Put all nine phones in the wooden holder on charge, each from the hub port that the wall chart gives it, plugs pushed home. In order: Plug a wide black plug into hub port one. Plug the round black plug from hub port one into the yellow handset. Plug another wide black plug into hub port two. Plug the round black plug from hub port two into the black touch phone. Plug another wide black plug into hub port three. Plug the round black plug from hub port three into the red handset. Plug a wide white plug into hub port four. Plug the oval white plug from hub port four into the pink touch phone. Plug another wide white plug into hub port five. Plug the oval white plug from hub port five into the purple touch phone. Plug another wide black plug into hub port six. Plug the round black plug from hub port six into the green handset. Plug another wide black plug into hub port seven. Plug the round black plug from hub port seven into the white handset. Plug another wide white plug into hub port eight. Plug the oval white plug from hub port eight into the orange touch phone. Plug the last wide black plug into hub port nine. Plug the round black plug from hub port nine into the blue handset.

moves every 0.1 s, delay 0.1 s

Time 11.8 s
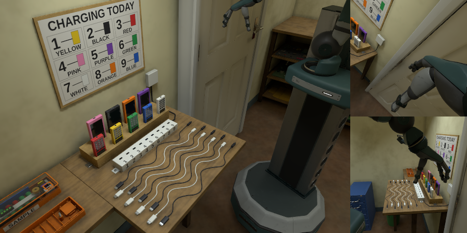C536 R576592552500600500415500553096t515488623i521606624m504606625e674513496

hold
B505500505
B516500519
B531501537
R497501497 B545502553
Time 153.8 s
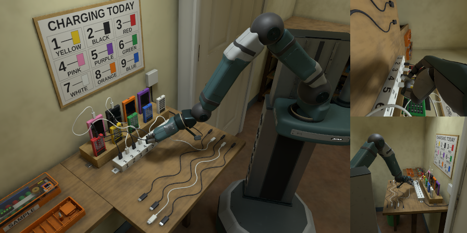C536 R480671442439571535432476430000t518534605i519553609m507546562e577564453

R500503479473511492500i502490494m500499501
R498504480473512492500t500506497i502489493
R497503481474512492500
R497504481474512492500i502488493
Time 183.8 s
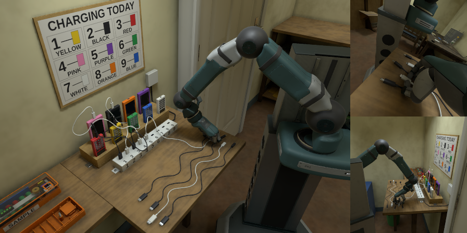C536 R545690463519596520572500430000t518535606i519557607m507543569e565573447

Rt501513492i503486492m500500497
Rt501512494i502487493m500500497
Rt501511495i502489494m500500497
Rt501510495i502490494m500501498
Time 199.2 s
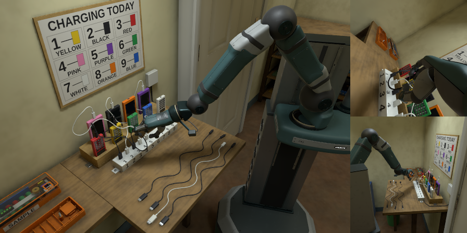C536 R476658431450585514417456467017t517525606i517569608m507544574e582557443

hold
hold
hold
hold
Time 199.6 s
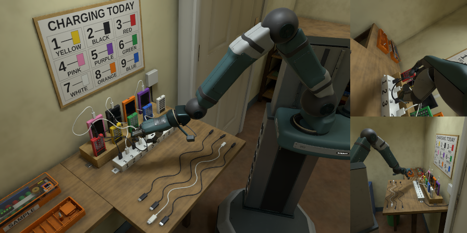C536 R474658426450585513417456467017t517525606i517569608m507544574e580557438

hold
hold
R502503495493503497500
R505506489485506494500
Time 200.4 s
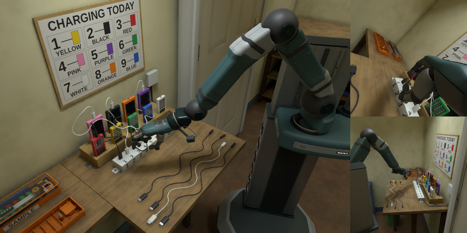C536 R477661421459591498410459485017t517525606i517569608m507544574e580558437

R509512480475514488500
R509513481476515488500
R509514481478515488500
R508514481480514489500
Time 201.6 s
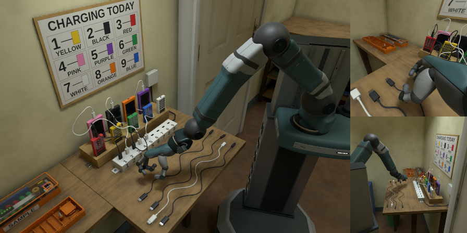C536 R483677400478584451407497537017t517525606i517569608m507544574e573565430

R496508490499500500500
R493516480497499500500
R492520476497499499500
R493517479498499499500
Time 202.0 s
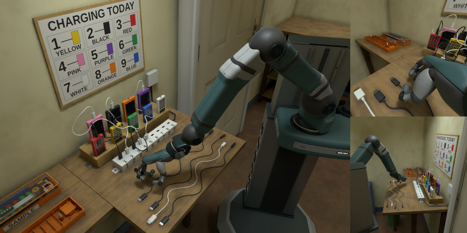C536 R481682395479583448407499537017t517525606i517569608m507544574e571568428

R495513484498499500500
R496511487
R497509492499499500500
R498507495500499500500
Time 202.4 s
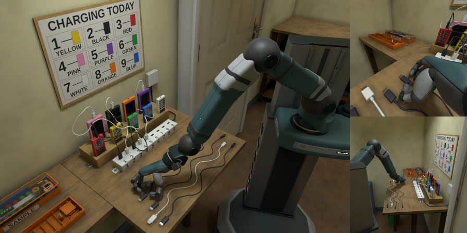C536 R479687388480582446406500535017t517525606i517569608m507544574e567574424

R500506497
R500505499
hold
hold
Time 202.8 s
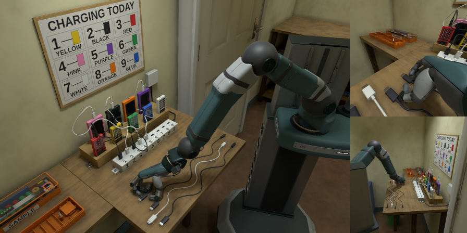C536 R479689387480582446406500535017t517525606i518569608m507544574e566576423

Rt500505500i500495500
hold
Ri500495500
Ri501495500
hold
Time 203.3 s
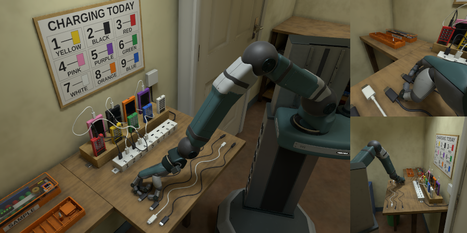C536 R479689387480582446406500535011t518529606i518565607m507544574e566576423

Rt499497500i500495500
Ri500495500
hold
Ri500496501
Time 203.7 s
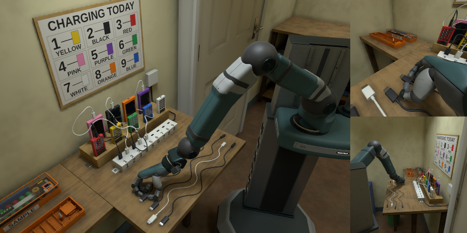C536 R479689387480582446406500535009t518528606i518560607m507544574e566576423

Ri501496501
Ri501495500
Rt500502500i500499499
Rt500505499i500497497m500500498
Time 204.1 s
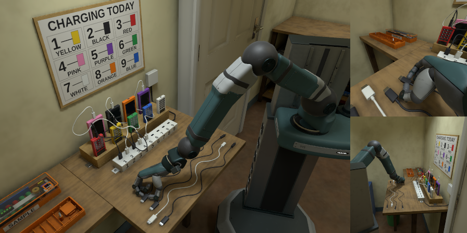C536 R479689387480582446406500535008t517527606i519555608m507544574e566576423

Rt501508498i501495496m500500497
Rm500500497
Rt500505498m500500497
Rm500500497
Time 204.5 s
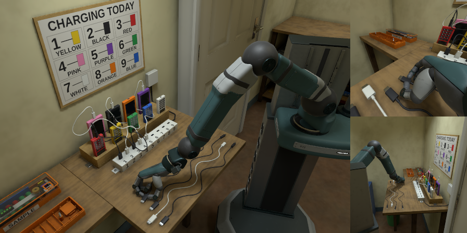C536 R479689387480582446406500535005t518531606i519557608m507544571e566576423

Rm500500497
Rm500500497
R500499500
R500494500m500500497
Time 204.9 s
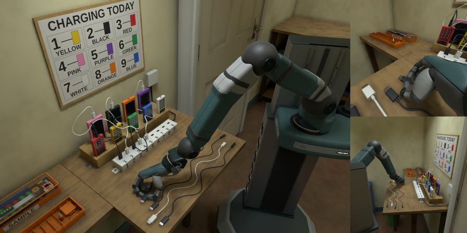C536 R479689387480582446406500535004t518531607i519557608m507544567e566576423

R500487499t499501497m500500497
R500480499t499498499i500495497m500500497
R500477502503497502500m500501498
R500478505508493504500
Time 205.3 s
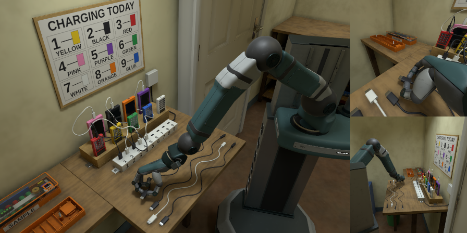C536 R479684387480582446406500535005t517531606i519557608m507544564e568573424

R501482508513489506500i500498498
R502487510518485508500t501503499i501496499m500500501
R502491511521483510500
R502493511521483510500
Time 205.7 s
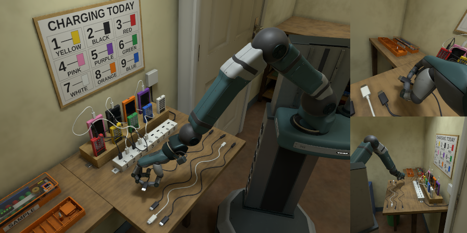C536 R479677391480590461402484515006t518530606i519556608m507545564e572567426

R502493510521483510500
R502493510522483510500
R502494511522484510500
R502493511522484510500
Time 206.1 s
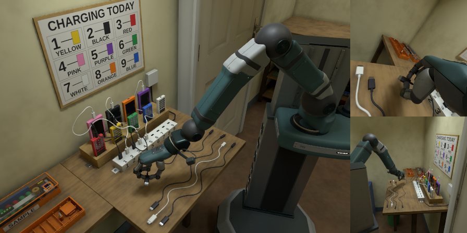C536 R480674397472595485406470484005t518530607i519557609m507545564e574565427

R503494511522485510500
R503494511522485510500
R503495512523485510500
R503496512523485509500
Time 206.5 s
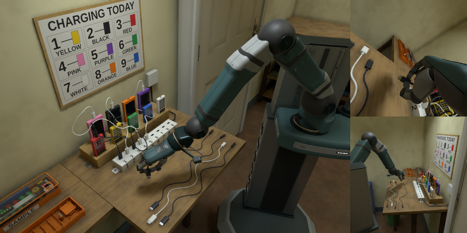C536 R480671402459591508418467454005t518530607i519557609m507545564e576562428

R503496512523486509500
R503495512524486510500
R503495512524486510500
R503496512524487510500
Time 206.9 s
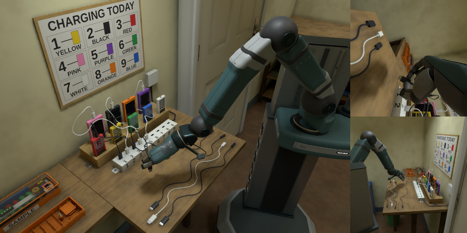C536 R481669408443577527435477428005t518530607i519557609m507545564e578561429

R503497512523488509500
R503497511521490508500
R502498509517492507500
R501498507512494505500
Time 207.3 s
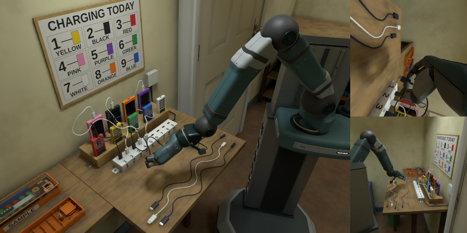C536 R482666413429558539450495414005t518530607i519557609m507545564e579560430

R500499505508497503500
hold
hold
hold
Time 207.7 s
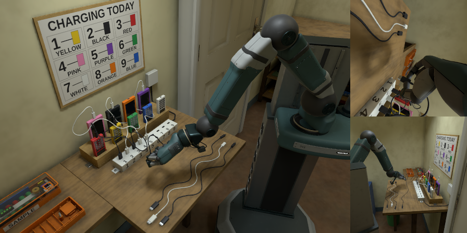C536 R482666415425552541453502412005t518530607i519557609m507545564e578560431

R501500500500500500500
B496500500
B485500500
R500499501 B470500500
B456500500
